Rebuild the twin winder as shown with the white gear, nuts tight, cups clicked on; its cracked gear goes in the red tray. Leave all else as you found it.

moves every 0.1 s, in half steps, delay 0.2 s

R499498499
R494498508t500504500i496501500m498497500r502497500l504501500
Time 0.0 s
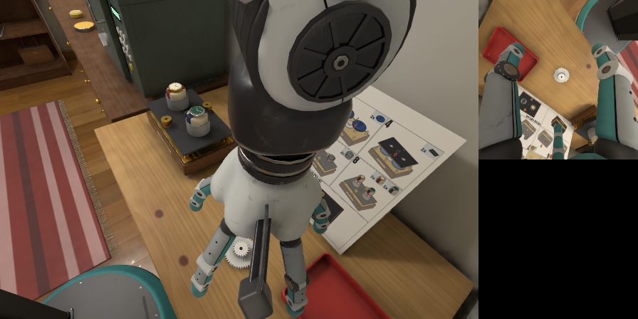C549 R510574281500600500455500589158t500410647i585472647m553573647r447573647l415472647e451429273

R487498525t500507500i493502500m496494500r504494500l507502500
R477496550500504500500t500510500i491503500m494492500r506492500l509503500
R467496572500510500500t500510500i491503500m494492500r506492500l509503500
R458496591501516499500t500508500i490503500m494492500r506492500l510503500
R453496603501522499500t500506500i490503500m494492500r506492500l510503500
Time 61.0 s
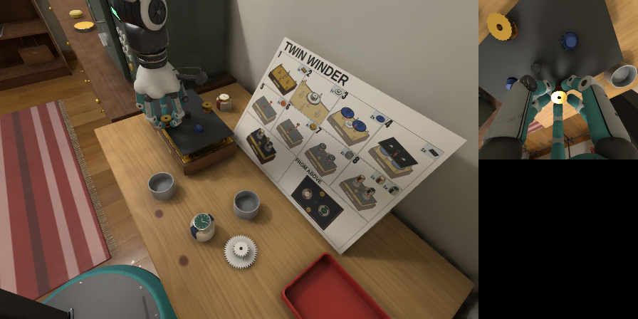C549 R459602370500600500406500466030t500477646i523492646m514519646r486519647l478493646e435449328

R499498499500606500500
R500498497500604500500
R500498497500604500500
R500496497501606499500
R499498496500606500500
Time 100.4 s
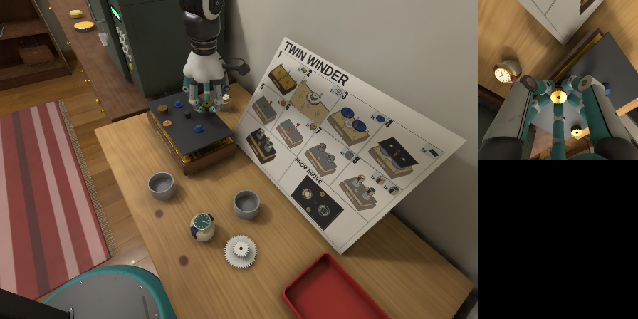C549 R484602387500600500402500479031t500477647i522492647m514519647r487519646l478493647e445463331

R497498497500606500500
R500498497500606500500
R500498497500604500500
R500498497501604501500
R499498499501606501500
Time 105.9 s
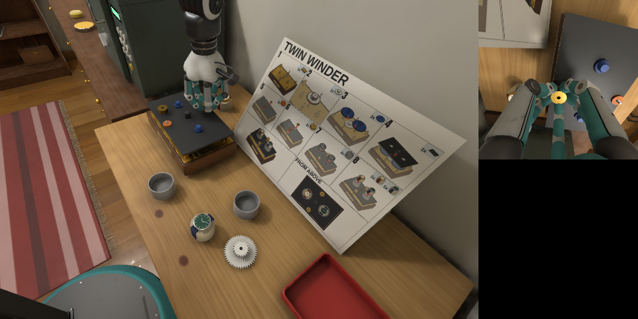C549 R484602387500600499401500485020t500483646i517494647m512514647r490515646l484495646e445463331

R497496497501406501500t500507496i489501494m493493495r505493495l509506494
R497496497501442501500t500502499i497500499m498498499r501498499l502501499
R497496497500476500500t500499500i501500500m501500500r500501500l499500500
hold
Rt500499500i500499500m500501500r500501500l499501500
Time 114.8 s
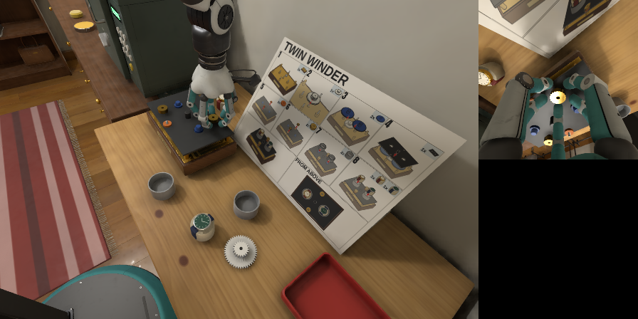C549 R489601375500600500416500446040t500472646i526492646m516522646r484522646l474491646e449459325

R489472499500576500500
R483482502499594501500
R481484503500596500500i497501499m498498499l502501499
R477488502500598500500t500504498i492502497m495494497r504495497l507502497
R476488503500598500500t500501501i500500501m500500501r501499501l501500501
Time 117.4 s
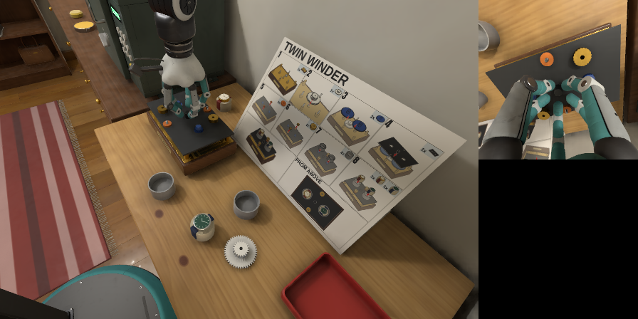C549 R471601378500600500561500579030t500477647i522493647m514518647r486519647l478493647e440454329

R499506496t500505500i495502500m497496500r503496500l505502500
Rt500505500
Rt500505500i495502500m496496500r503496500l506502500
R499498499t500505500i495502500m496495500r503496500l506501500
Rt500505500i495502500r503496500l506501500
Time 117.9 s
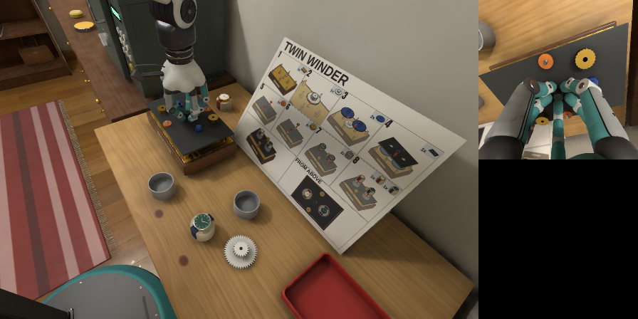C549 R471603378500600500561500580020t500482647i517495647m511515647r489515647l483495647e441456329

Rt500505500i494502500m497495500r503496500l506502500
Rt500501499i494502499m499499499r503495499l501501499
Rt500504498i495501497m497496497r503497498l506502497
Rt500508495i490503493m493491493r506492494l512504493
R500498497t500512494i485504490m490486491r509488491l517505490
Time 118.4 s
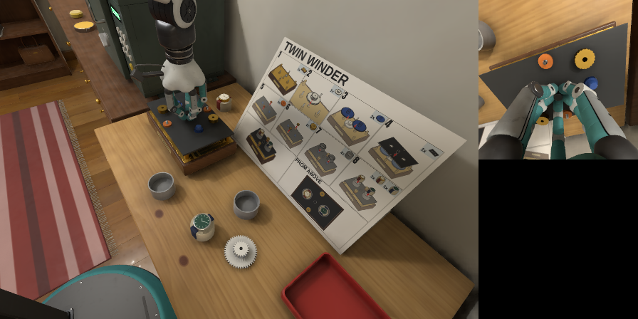C549 R471603378500600500561500580013t500486647i513496648m508512647r491512648l486495648e441456330

Rt500512493i484505490m490486490r509487490l518505489
Rt500511494
hold
R500488497r509488491
R500478497l517506490
R499470499
R495468497
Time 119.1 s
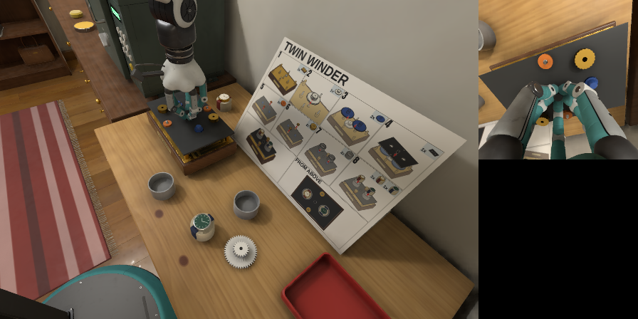C549 R471602378500600500561500580011t500487647i512496647m508511647r492511646l487496647e440455329

R482458492
R467452487
R446454478
R431460473
R424466471
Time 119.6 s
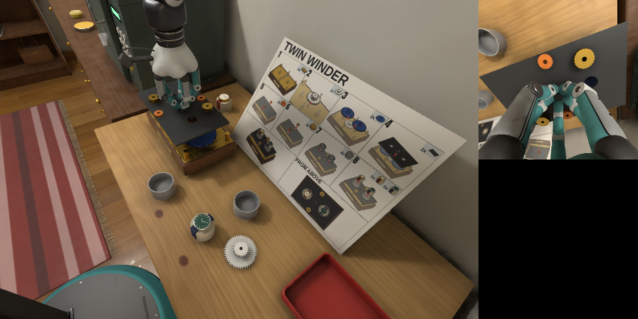C549 R463591375500600500561500580011t500487647i512496647m508511647r492511646l487496647e435445325

R422470470
R421474468
R421478468
R422492470
R427512472
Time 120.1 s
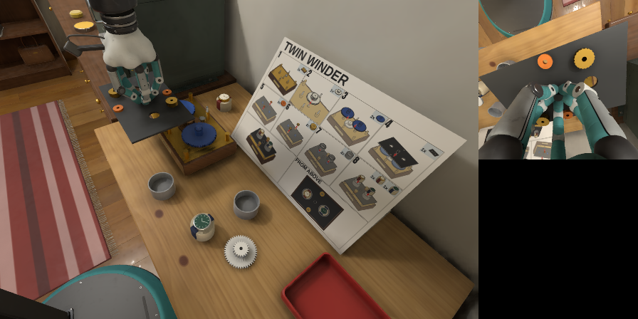C549 R444585368500600500561500580011t500487647i512496647m508511647r492511646l487496647e423434320

R443542478
R463566485
R481580490
R493580495m490487491r508487491l517505489
R499578496
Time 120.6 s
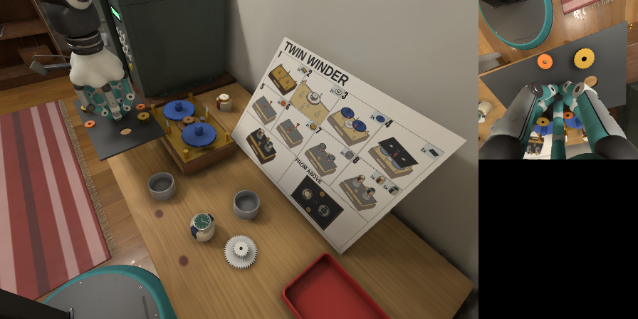C549 R431598363500600500561500580011t500487647i512496647m508511647r492511646l487496647e419441328

R500570497
R500552497
R499532499
R499514499
hold
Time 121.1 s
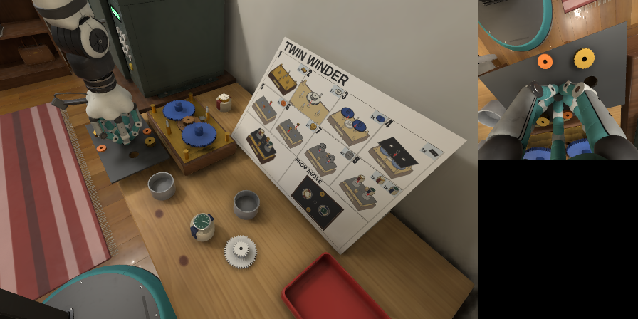C549 R431615363500600500561500579011t500487647i512496647m508511647r492511646l487496647e422454337

hold
hold
R500506497
R499518496
R499522496
R500520497t500508495i488504493m492490493r506490494l513503492
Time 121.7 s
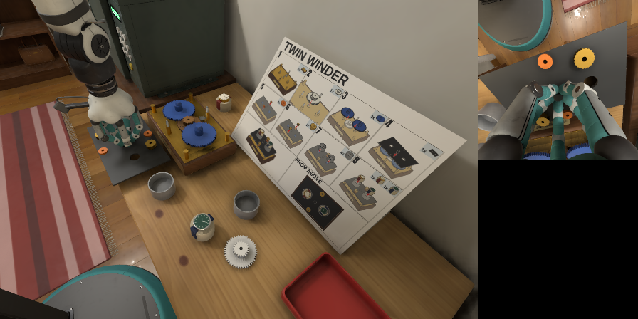C549 R431618363500600500561500580011t500487647i512496647m508511647r492511646l487496647e423457338

R500512497t500503499i496501498m497497498r502497498l505501498
Rt500499500i501500500m500501500r500501500l499500500
Rm501501500
Rr500500499
Rt500499499i501500499m501500499r500500499l500500499
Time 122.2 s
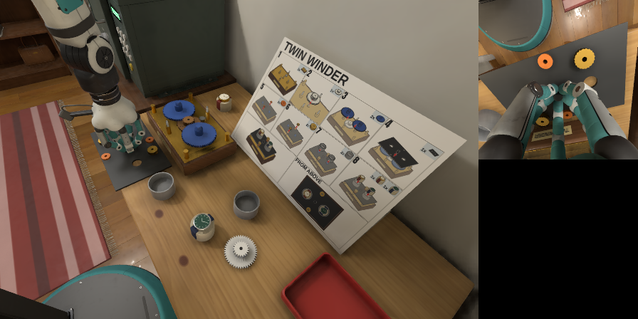C549 R431621363500600500561500580014t500485647i514496647m509512647r491513647l485495648e423460340

Rt500497499i503499499m502502499r498502499l498499499
Rt500493500i507497500m504506500r496506500l493498499
Rt500491500i509497500m505508500r494508500l490497499
Rt500493500
Rt500496500m503504500l495499500
Ri502499500
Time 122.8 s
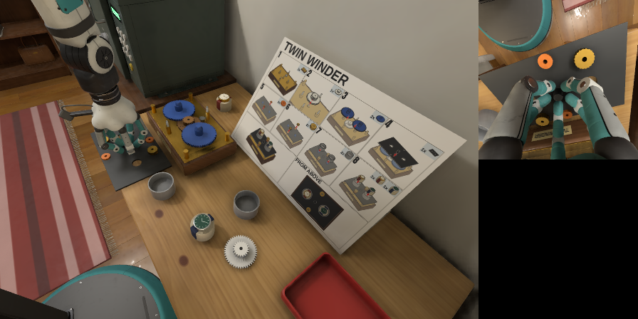C549 R431621363500600500561500580031t500476646i522493646m514519646r486519646l477493646e423460340

hold
hold
R499482499
R500464500t500501500i499500500m499499500r500499500l501500500
R507442505i498501499m499498499r501499499
R516424509t500505498i493502497m496494497r504495497l507502497
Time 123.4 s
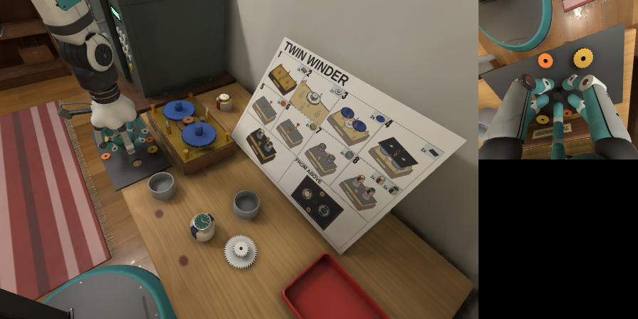C549 R431616363500600500561500580034t500475646i524492646m515520647r485521646l476492646e423456338

R531412523t500501500i499500500m500499500r501499500l501500500
R545412535t500503499i497501499m498497499r502498499l503501499
R559428549t500498501i503499502m501502502r498503502l498499502
R569448556m501502501r499501501
R578466564
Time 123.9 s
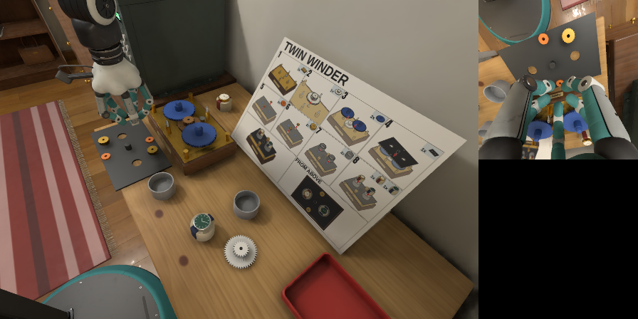C549 R440597371500600500561500580028t500478646i520493645m513517645r487519645l479493645e424443328

R580480566
R574494560r500500501
R562506549
R539516532
R519520515
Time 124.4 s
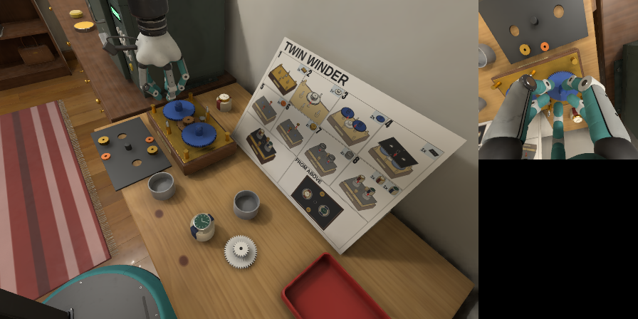C549 R460593388499600500561501580032t500476646i523492647m514519646r486520647l477493647e432451331

R505512503
hold
hold
hold
hold
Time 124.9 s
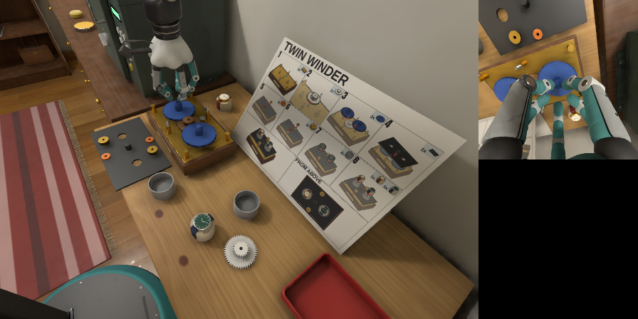C549 R463596390500600500561500580032t500476646i523492647m514519646r486520647l477493647e434454333

R499510496
R499522496
R499532496
R499536499
R497532497
R499522499
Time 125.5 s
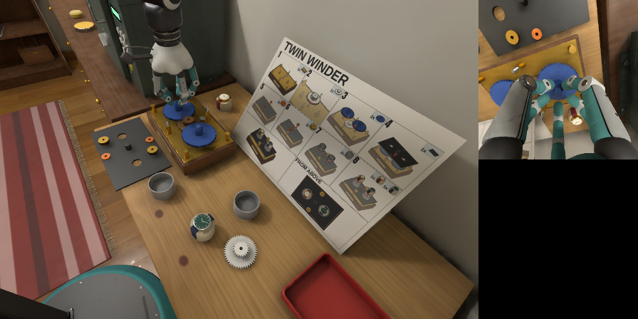C549 R463602390500600500561500580032t500476646i523492647m514519646r486520647l477493647e435459335

R500510497
hold
hold
Rt500502500i498501500m499499500r501498500l502501500
Rt500505500i495502500m497496500r503495500l505502500
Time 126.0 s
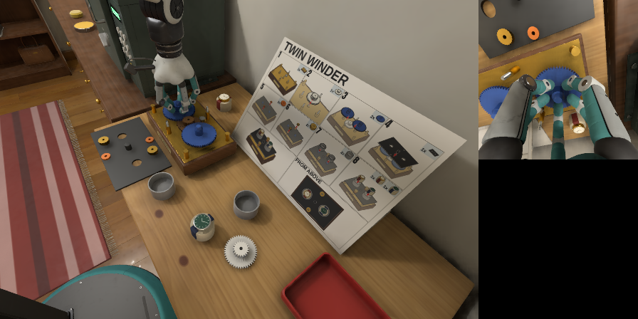C549 R463606390500600500561500580032t500476646i523492647m514519646r486520647l477493647e435461336

Rr503495500l505502500
Rt500505500i495502500m497496500r504495500l505502500
Rt500505500i495502500m497496500r504495500l506502500
Rt500505500i495502500m497496500r504495500l506502500
R499500499t500500499i499500499m497496500r504495499l501500499
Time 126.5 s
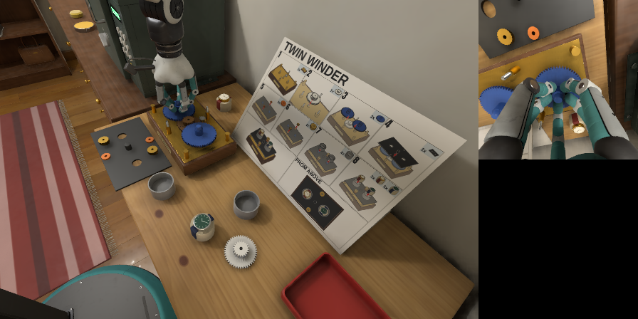C549 R463606390500600500561500580019t500483647i517495648m511515647r490514648l483495648e435461336

R499500499t500503498i494501496m497496497r504495496l506502496
Rt500507496i490503494m495493494r506492493l511503493
Rt500510495i486505492m493491492r508490492l514505492
Rm493491494
Ri487504493l513504493
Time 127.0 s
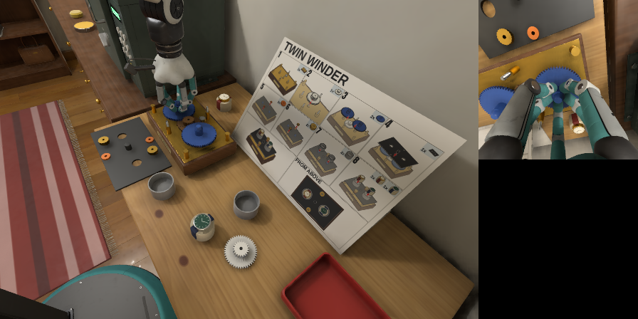C549 R463607390500600500561500580016t500484646i516495647m510513646r491512647l485495647e435462336

Ri487503493
Rl513503493
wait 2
R499484496
R499470496
R499456499
R503450495
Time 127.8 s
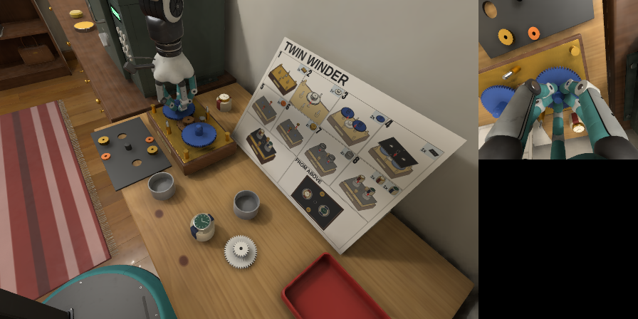C549 R463603390500600500561500580016t500484646i516495646m510513646r491512647l485495647e435459335

R520448477
R541452453
R561464433
R573476419
R579484414
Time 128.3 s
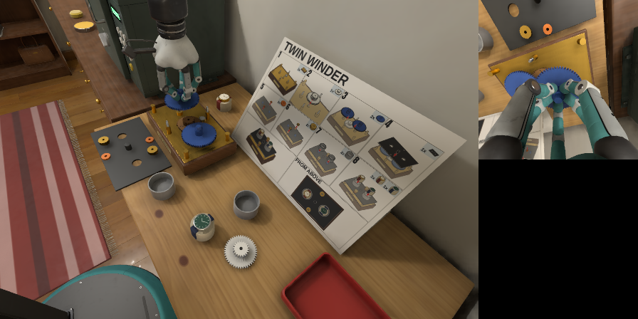C549 R473591380500600500561500580016t500484646i516495646m510513646r491512647l485495647e437450327

R579488414
R579490414499500499500
R579490414
R579496414
R576508417i487502493
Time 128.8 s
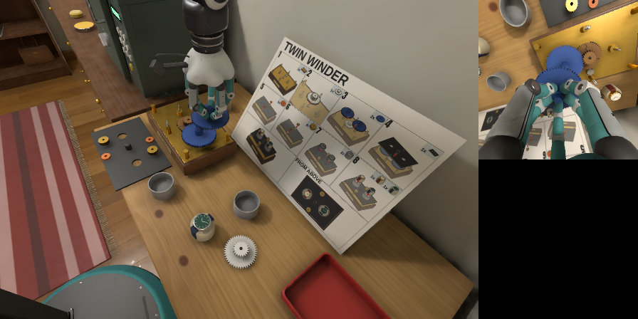C549 R495589357500600500561500580016t500484646i516495646m510513646r491512647l485495647e448446314

R564542430
R547574447
R526594469
R509594486
R499574496
